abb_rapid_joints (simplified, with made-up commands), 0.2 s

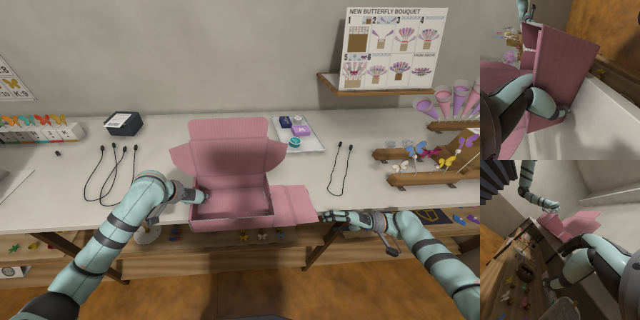R joints 11 49 -9 67 164 -95 -79, 408 -342 784, 21 65 -73, 21 70 69, 57, tips 13 4 104, 17 74 106, 3 74 105. L joints 31 26 -22 105 73 -87 -36, 501 106 836, 47 7 -88, 1 100 8, 7, tips 12 -29 104, 18 -46 103, 4 -50 104. Torso joints 240. Base. Camera 144 -9 1369, 71 -6 -70, -7 -100 1
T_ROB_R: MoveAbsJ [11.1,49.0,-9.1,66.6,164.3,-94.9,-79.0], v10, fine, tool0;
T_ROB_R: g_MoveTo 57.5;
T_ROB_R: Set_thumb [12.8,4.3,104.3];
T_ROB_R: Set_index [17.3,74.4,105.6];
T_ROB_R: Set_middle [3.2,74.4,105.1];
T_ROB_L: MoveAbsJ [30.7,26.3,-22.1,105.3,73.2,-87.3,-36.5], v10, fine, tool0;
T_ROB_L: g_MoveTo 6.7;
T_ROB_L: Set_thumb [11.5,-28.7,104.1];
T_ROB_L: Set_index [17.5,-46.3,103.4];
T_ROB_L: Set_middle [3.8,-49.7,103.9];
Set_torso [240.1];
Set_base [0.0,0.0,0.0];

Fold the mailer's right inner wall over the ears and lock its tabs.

T_ROB_R: MoveAbsJ [11.4,48.8,-9.3,66.0,163.9,-95.1,-78.9], v20, fine, tool0;
T_ROB_R: g_MoveTo 57.1;
T_ROB_R: Set_thumb [12.4,4.8,104.1];
T_ROB_R: Set_index [17.2,74.6,105.6];
T_ROB_R: Set_middle [3.9,73.7,105.2];
T_ROB_L: MoveAbsJ [29.8,25.9,-22.1,104.3,71.9,-85.5,-38.9], v30, fine, tool0;
T_ROB_L: g_MoveTo 0.4;
T_ROB_L: Set_thumb [13.3,-37.1,101.5];
T_ROB_L: Set_index [17.5,-43.8,102.7];
T_ROB_L: Set_middle [3.8,-49.8,103.9];
Set_base [0.1,0.1,0.0];
